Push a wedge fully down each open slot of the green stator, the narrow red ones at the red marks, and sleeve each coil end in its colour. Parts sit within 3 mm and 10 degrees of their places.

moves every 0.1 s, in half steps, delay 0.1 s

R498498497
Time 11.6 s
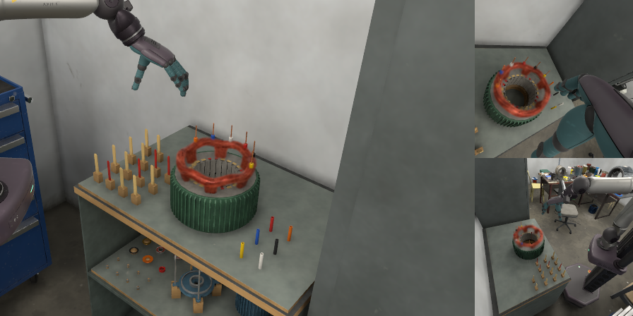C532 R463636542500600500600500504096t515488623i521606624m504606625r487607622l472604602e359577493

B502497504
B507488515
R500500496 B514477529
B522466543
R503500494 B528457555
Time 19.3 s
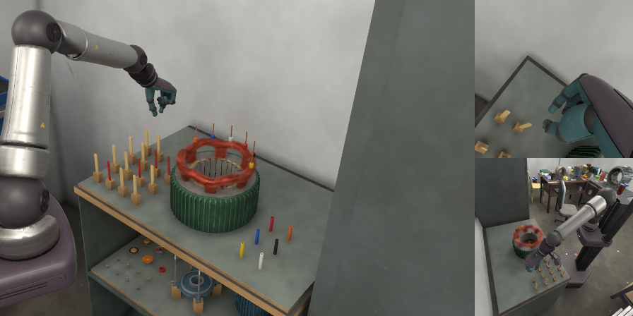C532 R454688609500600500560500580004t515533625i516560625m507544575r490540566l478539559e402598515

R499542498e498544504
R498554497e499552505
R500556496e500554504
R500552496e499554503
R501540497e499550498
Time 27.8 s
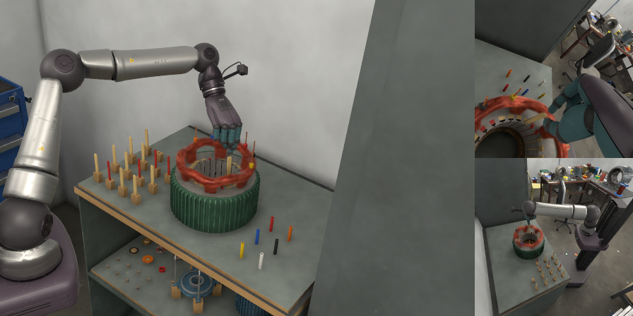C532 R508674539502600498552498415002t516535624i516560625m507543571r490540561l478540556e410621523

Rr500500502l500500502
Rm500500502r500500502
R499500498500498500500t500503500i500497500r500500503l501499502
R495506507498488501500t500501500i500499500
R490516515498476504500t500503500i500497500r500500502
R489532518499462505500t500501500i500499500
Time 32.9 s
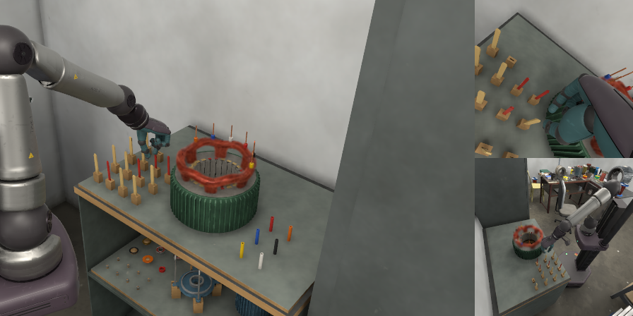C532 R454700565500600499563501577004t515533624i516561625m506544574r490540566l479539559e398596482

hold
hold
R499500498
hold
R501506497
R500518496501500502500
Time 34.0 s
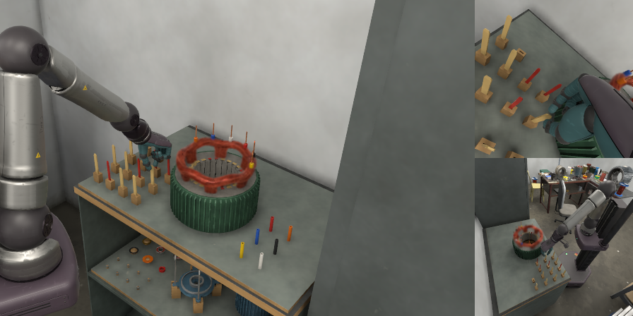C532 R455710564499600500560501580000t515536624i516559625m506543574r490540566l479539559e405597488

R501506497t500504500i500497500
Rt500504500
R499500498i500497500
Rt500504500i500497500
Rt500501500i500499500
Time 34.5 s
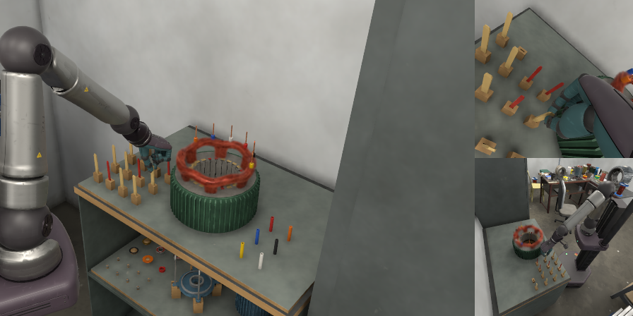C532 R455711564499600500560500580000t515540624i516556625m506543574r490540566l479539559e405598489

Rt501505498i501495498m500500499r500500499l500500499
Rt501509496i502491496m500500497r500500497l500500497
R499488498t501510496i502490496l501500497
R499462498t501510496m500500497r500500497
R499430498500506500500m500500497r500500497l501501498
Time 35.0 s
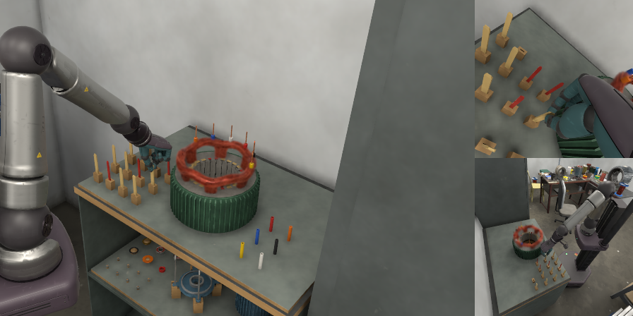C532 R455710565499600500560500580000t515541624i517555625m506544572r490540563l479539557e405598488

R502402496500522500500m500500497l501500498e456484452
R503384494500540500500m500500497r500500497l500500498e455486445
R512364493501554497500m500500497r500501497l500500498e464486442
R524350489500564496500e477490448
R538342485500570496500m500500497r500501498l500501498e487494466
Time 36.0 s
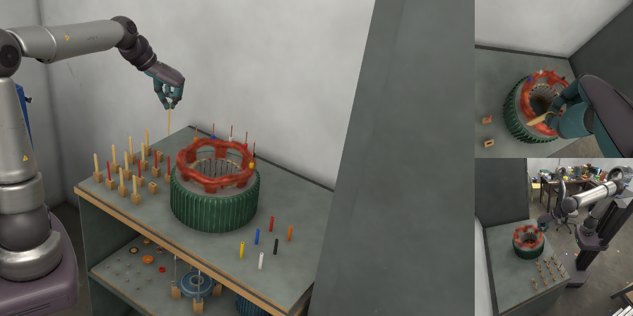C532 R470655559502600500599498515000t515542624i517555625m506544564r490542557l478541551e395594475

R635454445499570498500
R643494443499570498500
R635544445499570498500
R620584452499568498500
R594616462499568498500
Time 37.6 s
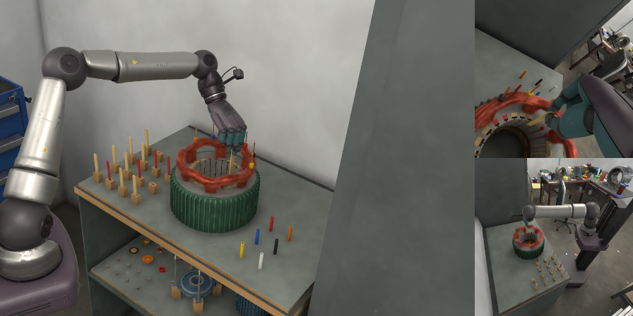C532 R511679543502600496564496424000t515542624i517555625m506545563r490542556l478542551e413619521

R503500489501496497500
R505502481501494495500
R507504480
R506506483500498496500t502509497r500501500
R503506489
R501506495
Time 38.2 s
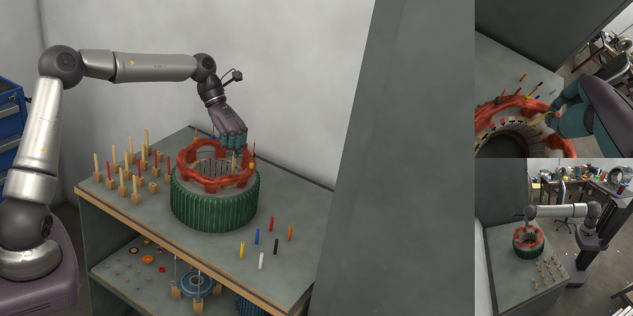C532 R512680540505600497566494425000t515542624i517555625m506545563r490543556l478542551e411618520

hold
hold
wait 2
R498500497
R497502495
R497504495
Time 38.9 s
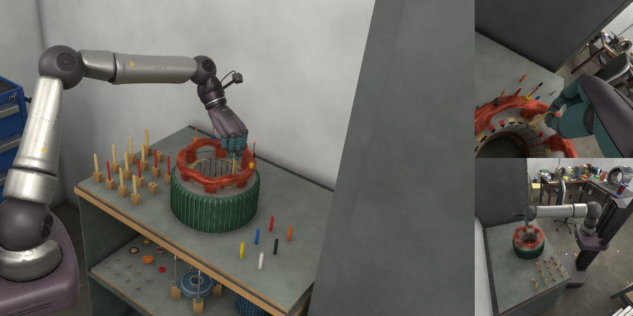C532 R513681540506600496566494425000t516541624i517555625m506545563r490543556l478542551e411618520

R497506495
R498510497
R499512498
hold
hold
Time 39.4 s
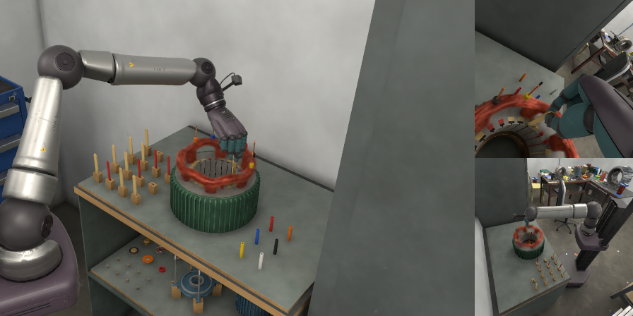C532 R512683540506600496566494425000t516542624i517555625m506545563r490543556l478542551e411618520

hold
R498506497
R499510498t502507498i501493498
R499504498t500502499i500498499
R499494498t500499500i500501500
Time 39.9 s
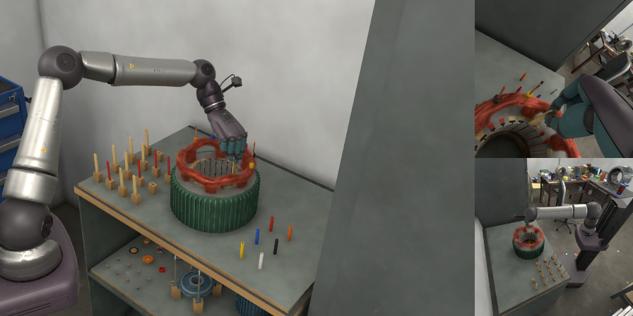C532 R512684540506600496566494425000t516541624i517555625m506545563r490543556l478542551e411619521

R498490497t500497500i500503500
R498486497
R498470497
R499454498500498500500t500497500m500499503r500498502l500499502e496492493
R495448503500488500500t499496500i499501500m500500504r500499504l500499503e489484485
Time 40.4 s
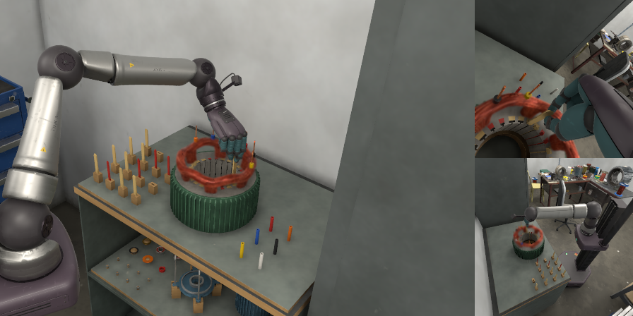C532 R512682540506600496566494425000t516538624i517558625m506545563r490543556l478542551e411618520

R488456507500480500500m500499508r500497505l501498506e482478480
R488472507500482500500i499501500r500499506l501499503e483482482
R492486502500490500500m500501504r500500504
Rt500499501m500500502r500500504l500500502
Rm500500502r500500502
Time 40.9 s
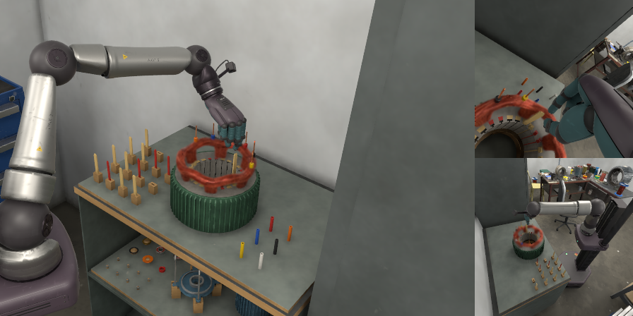C532 R511674541506600497573494432002t515535624i516559625m507544571r490540563l478540556e408614517

Rr500500502
R499500498503498501500t500504500i500497501m500500502l501499503
R495506507502490503500t500503499i500499500l501499502
R493514516501478506500t500503500i500497500r500500501
R490530519499464510500
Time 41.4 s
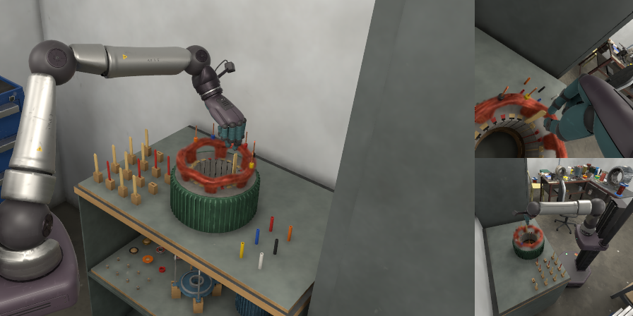C532 R510675542505600498576495435000t515537624i516557625m507544574r490541566l479539559e408614516

R491544517500456512500
R496550509499464510500
R498544504501478506500
R499536498
R498532497
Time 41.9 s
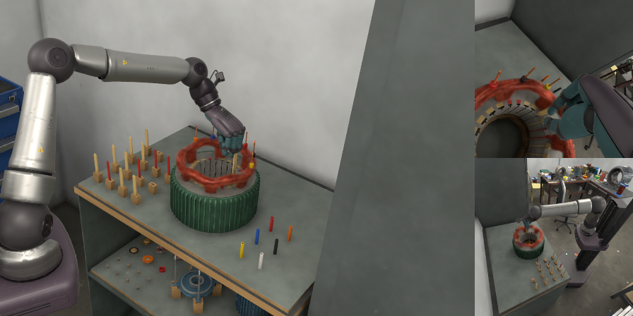C532 R509684546498600498589500455000t515537625i516556625m507544574r490540566l479539559e409612513

R499530494500500500500
R497532495
R497542495m499500502
R496552498
R496562498
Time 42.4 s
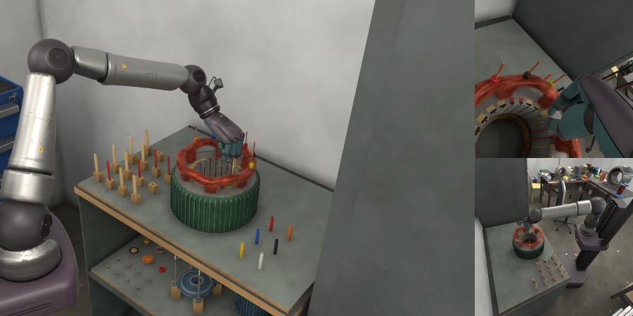C532 R509688545500600497590499456000t515537625i516556625m506543572r490540566l479539559e409613515

R496568498m500500503
R496574498
R496580498m500500504
R496584498
R496580498
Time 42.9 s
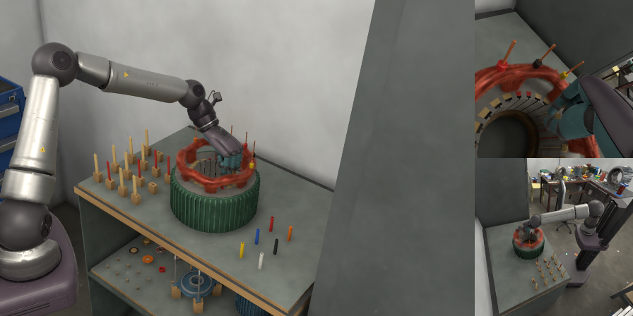C532 R509699545500600497590498456000t515537625i516556625m506543574r490540566l479539559e409616518

R496570498
R496558498m500501503
R495544499
hold
hold
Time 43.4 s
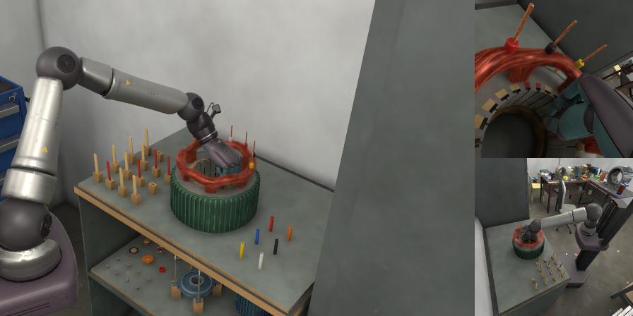C532 R509707545501600496590498456000t515537625i516555625m506543575r490540566l479539559e410620522

hold
R499510498i500502501
R499492498503500505500
R498462501503496505500m499500502
R493426504504490502500m499500500
R484384512504476502500i500499499m500500498
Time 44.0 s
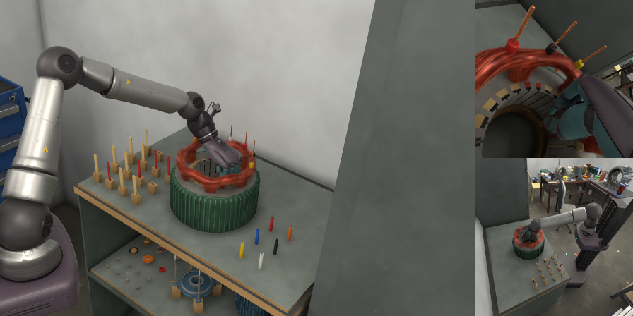C532 R509706545499600496590499456000t515537625i516557626m506544577r490540566l479539559e410619521

R472362523503462501500
R454360545501452502500
R434374566500448500500
R413404589502448499500
R400434604502448499500
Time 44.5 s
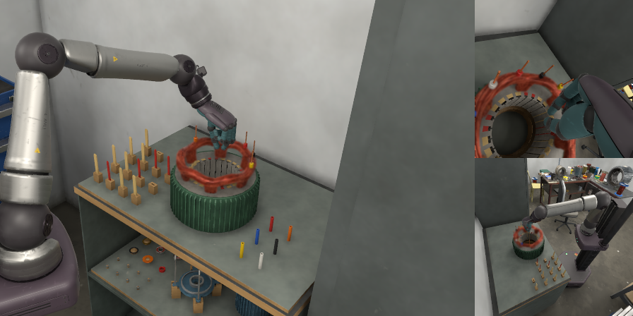C532 R502679553499600498598501483000t515537625i516556625m506544575r490540566l479539559e405606505

R393466615503448501500
R391492618501448502500t500496499i499505500
R389512619503448501500
R388528618503448501500t500496500e480512521
R390542614503448501500
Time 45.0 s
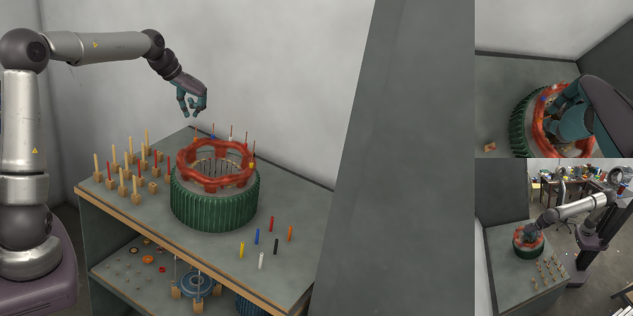C532 R479671578500600498597501522002t515535624i516559625m506544575r490540566l479539559e399603501

R392554613503448501500
R396566608503448501500
R400574606503448501500
R406588598503448501500
R416598587503450501500
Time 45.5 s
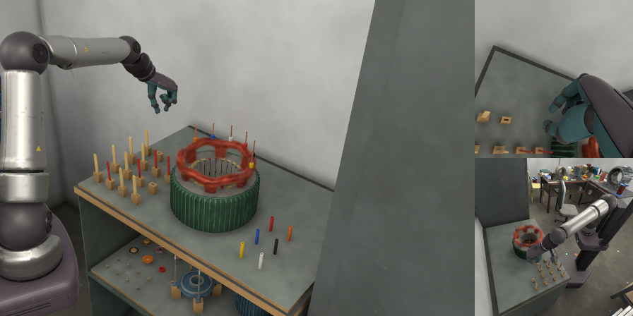C532 R453685606500600499579500562005t515533625i516561625m506544575r490540566l479539559e397609511

R439594563503458501500
R462580538503468501500
R484550516503482501500
R495524503
hold
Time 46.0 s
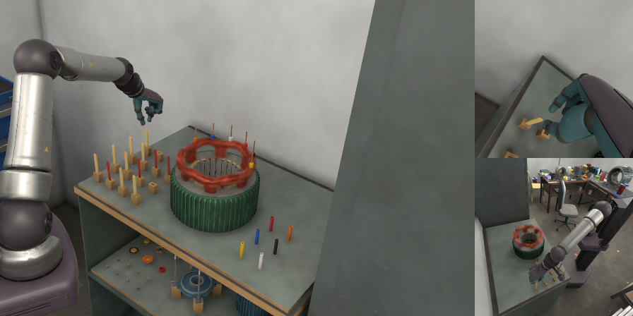C532 R442702617500600500560500580005t515533625i516561625m506544575r490540566l479539559e400615517

hold
hold
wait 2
R501512495
R501528495
R501538495
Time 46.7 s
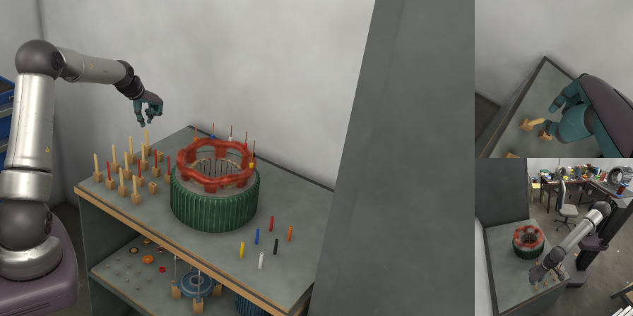C532 R443703618500600501560500580005t515533625i516561625m506544575r490540566l479539559e400615517

R501536497t500506500i500496501
R501526497
R501518497t500506500i501494500
R499508498500500500500t500506500i501492499
R498502497i501494499
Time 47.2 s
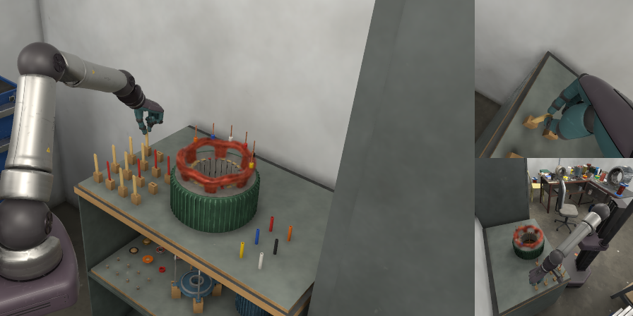C532 R443710617500600500560500580000t515538625i516557626m506544575r490540566l479539559e400617520

Rt501505498i501494498m500500499r500500499
Rt502509496i502491496m500500497r500500497l500501498
Rt502512495i502488495l501500497
Ri502489496m500500497r500500497l501500497
Rm500500497r500500497l501501498
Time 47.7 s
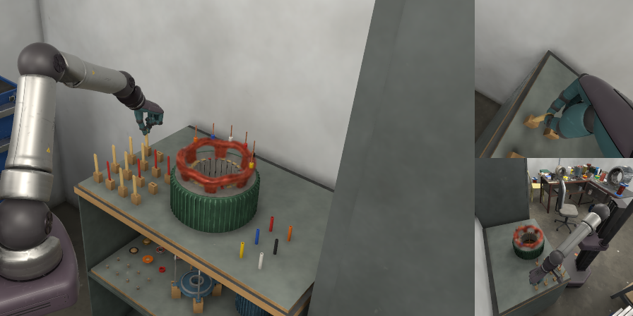C532 R443711617500600500560500580000t515540624i517553625m506544572r490540564l479539557e400617520

Rt501511496i502489496m500500497r500500497l501500498
Rm500500497r500500497l500500498
R499484498
R499460498m500500497r500501497l500500498
R502428496500506500500
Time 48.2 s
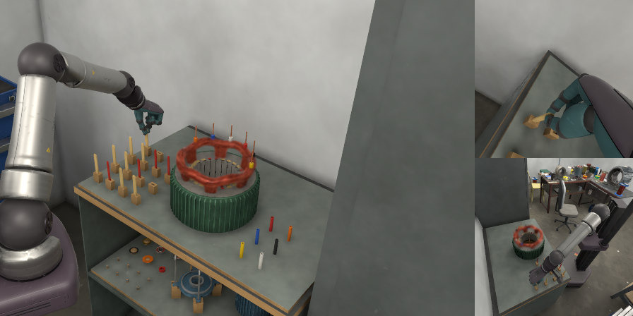C532 R443710617500600500560500580000t515540624i517553626m506544568r490540560l479539554e400617519

R505398493500518500500m500500497r500501497l500501498
R512374484499532498500
R522360474499542498500m500500497r500501498
R538356457499546498500
R552362442501548497500m500501498r499501499l500501499
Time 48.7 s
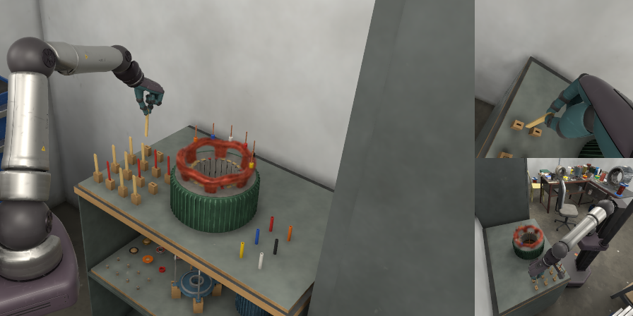C532 R446686615500600500574500567000t515541624i517553626m506544564r490542556l478540552e396611512

R566374430501548497500
R576386419499548498500
R586400409499548498500
R594414402499550498500
R599430395499550498500e509490483
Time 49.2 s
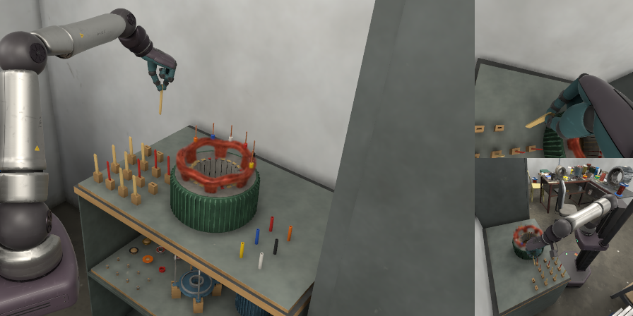C532 R462660598502600500593499536000t515541624i517553626m506545562r490542556l478541551e397606505

R602444393499548498500
R605460389499548498500
R608474387499548498500
R607492385499548498500
R609508384501548497500
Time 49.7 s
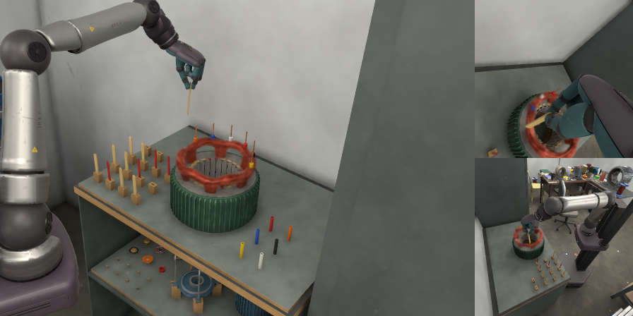C532 R485650575502600499600498499000t515541624i517553626m506545562r490542556l478541551e401604503

R605528389501548497500
R601550391499548498500
R590576404499548498500
R574600420499548498500
R554604441501542497500t503511497r500501500
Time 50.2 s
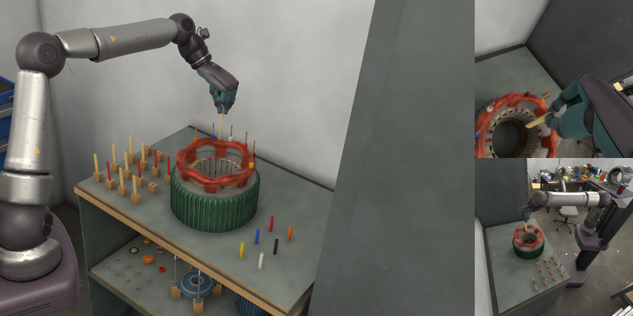C532 R505658554503600498594497467000t515541624i517553626m506545562r490542556l478541551e407606506

R532590463501532497500
R514566480501522497500
R504548491500516500500
R501532495500512500500
hold
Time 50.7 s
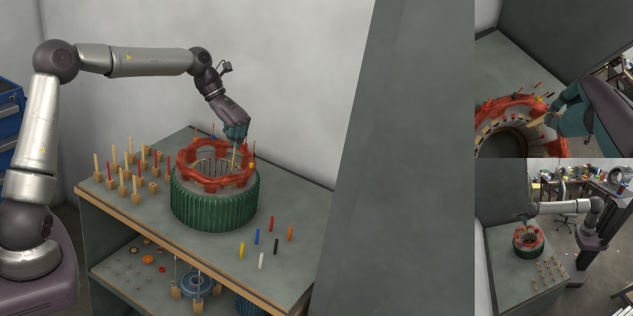C532 R513676546503600498583496445000t515541625i517553626m506545562r490543556l478541551e411613514

hold
R498498497
hold
hold
R504500491499496494500
R510502485497492490500
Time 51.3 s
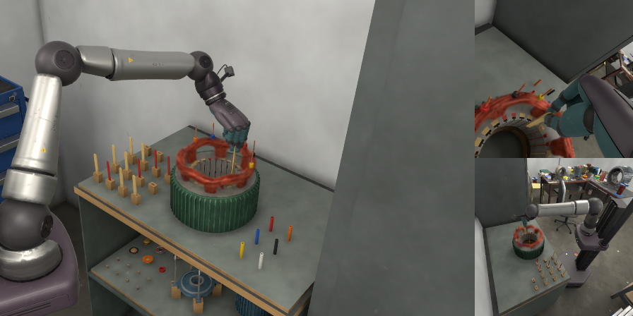C532 R513679546503600497582496443000t515541625i517553626m506545562r490543556l478541551e411614516

R511506482
R510506485
R506506490
R503506494
hold
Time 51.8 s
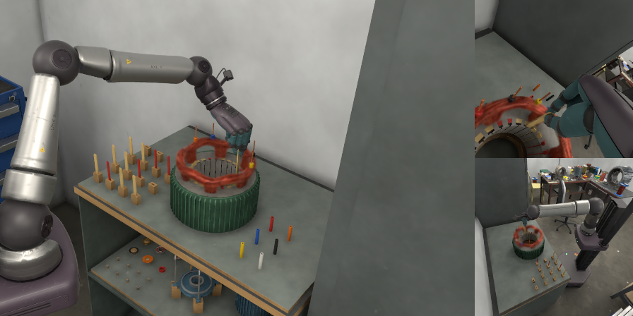C532 R515680543508600496583491446000t515541625i517553626m506545562r490543556l478541551e410614515

hold
hold
R499502498
R499506498
R499512498
R498512497
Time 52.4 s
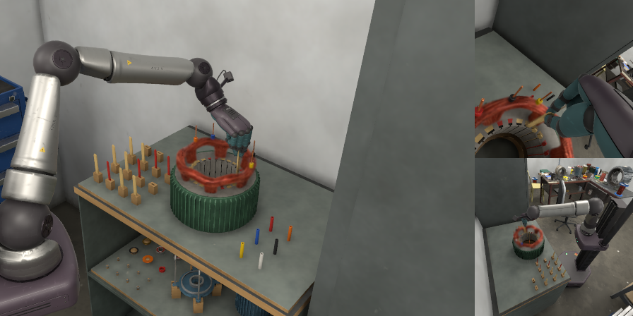C532 R515681543508600496583492446000t515541625i517553626m506545562r490543556l478541551e410614516

R498510497
hold
hold
hold
R499506498
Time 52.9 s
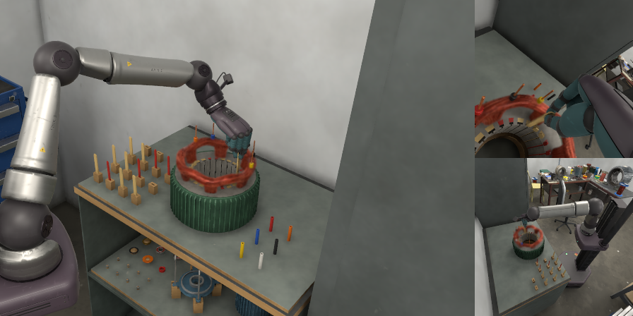C532 R515682543508600496583491446000t516541625i517553626m506545562r490543556l478541551e410614516

R499508498t502508497i501491497
R499504498t500503499i500497499
R499496498t500499500i500501500
R498492497t500497500i500503500
R500488496t500495500i500505500
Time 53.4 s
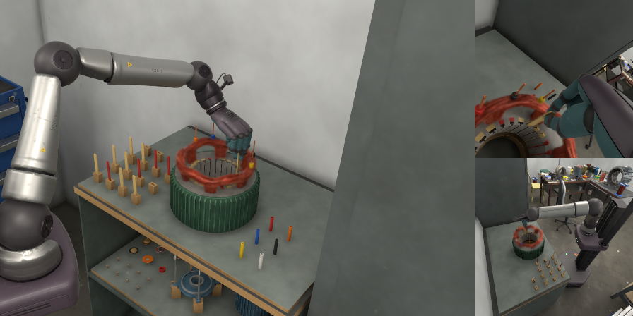C532 R515683543508600496583492446000t515539625i517555626m506545562r490543556l478541551e411615516

R500472496t500494500i499506500m500499505r500498503l500500503
R498456497502498499500i499504500m500499504r501497504l500499503
R491450501502488499500t500498500m500499508r500499505l501498506
R484458505500480500500m500500505r500499503l501499504e479478475
R484474505500482500500i500499500l500500503
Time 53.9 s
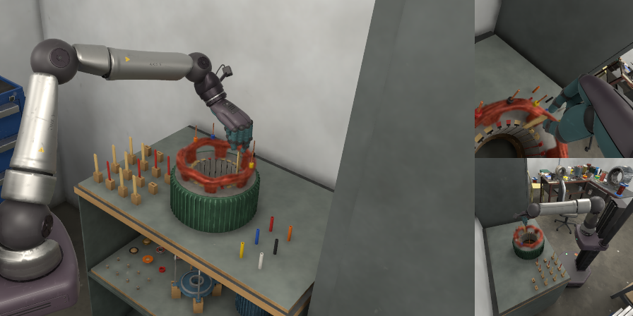C532 R515676544508600497585492449004t515533625i516561626m506543569r490541561l478540556e410612514

R492488502m500500502r500500502l500500502
R499494498500496500500m500500502r500500502
R501498497m500500502r500500502
Rm500500502r500500502l501500501
R497500499500498500500t500502500i500498500m500500502r500500503l501499501
R490506506499490503500i500498499m500500501r500500502
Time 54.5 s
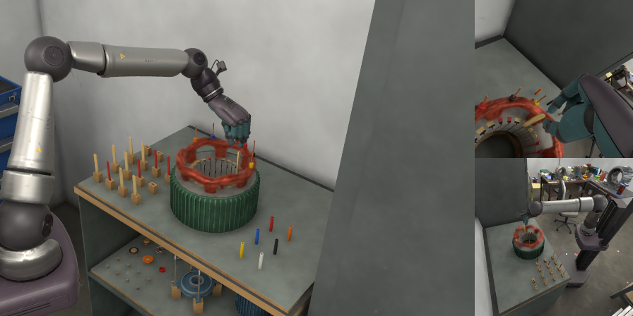C532 R514674544508600497589491455003t515534625i516560626m506544573r490540564l478540558e408610511

R484514512500478507500t500504500i500497500m500500501l500500501
R481530515498464513500t500502499i500498499m500500499l500501500
R484544512497458515500t500501500i499500500m500500501l500501500
R492548507498466513500t500501500i500499500l501500500
R496546500500478507500i500499500m500500501l500499500
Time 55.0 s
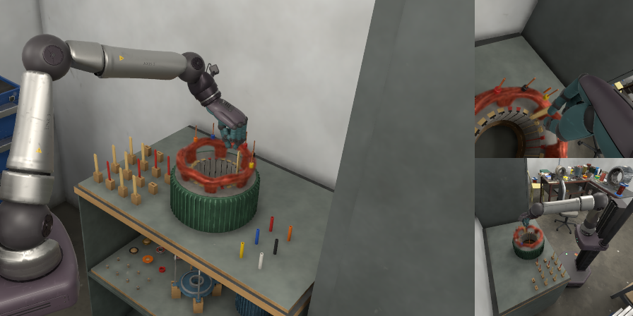C532 R511678547502600497596497472000t516537624i516556625m506544574r490540566l479540559e408608508

R499538498i500499500
R498532497
R500530496
R499532494
R498542497
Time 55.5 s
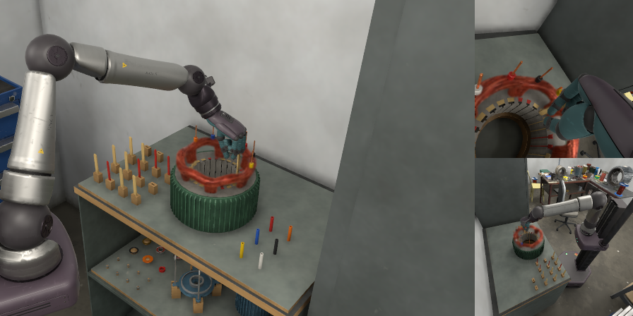C532 R510687548500600497598499481000t516538624i516556625m506543574r490540566l478539559e410608508

R497550495
R498560497
R498564497
R498572497
R497578495m499500502
